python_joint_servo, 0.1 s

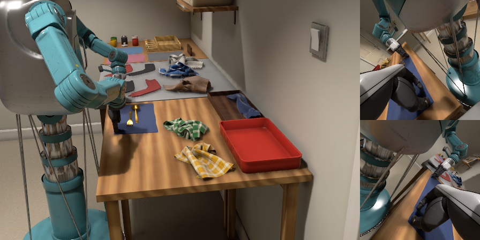R joints 31 58 -73 129 53 -45 -22, 243 -127 14, 0 0 -100, 7 100 0, 8, tips 16 31 123, 16 63 124, 6 43 72. L joints 27 57 -62 123 70 -52 -45, 265 149 15, 0 0 -100, 8 100 0, 15, tips 15 -26 124, 15 -69 125, 6 -43 74. Torso joints 343. Base. Camera 225 -1583 603, 17 92 -37, 98 -19 -3
right.servo_j([0.542, 1.008, -1.279, 2.245, 0.925, -0.781, -0.388])
right.gripper.move(0.008)
right.move_thumb(0.016, 0.031, 0.123)
right.move_index(0.016, 0.063, 0.124)
right.move_middle(0.006, 0.043, 0.072)
left.servo_j([0.476, 0.990, -1.082, 2.143, 1.217, -0.905, -0.782])
left.gripper.move(0.015)
left.move_thumb(0.015, -0.026, 0.124)
left.move_index(0.015, -0.069, 0.125)
left.move_middle(0.006, -0.043, 0.074)
torso.move(0.343)
base.move(0.000, 0.000, 0.000)

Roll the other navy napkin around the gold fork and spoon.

right.servo_j([0.540, 1.008, -1.282, 2.238, 0.928, -0.775, -0.395])
right.gripper.move(0.003)
right.move_thumb(0.016, 0.033, 0.122)
right.move_index(0.017, 0.059, 0.123)
right.move_middle(0.006, 0.043, 0.069)
left.servo_j([0.474, 0.988, -1.084, 2.134, 1.222, -0.900, -0.793])
left.gripper.move(0.012)
left.move_thumb(0.015, -0.030, 0.123)
left.move_index(0.015, -0.066, 0.124)
left.move_middle(0.006, -0.043, 0.073)
